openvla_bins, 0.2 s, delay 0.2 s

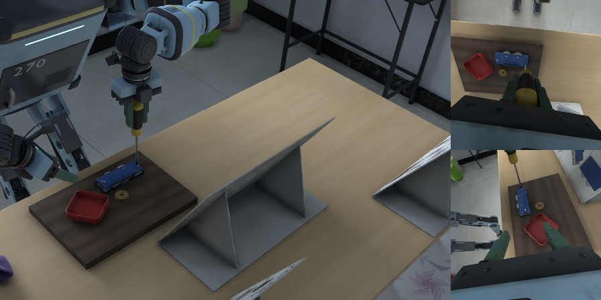R -376 44 1440, 44 28 85, 70 49 -52, 70. L -219 -76 1537, -9 78 62, 80 -31 51, 29. Base. Camera 1895, 8 -77 -63

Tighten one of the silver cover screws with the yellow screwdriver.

128 128 128 128 128 128 161 128 122 123 130 119 121 0 128 128 128
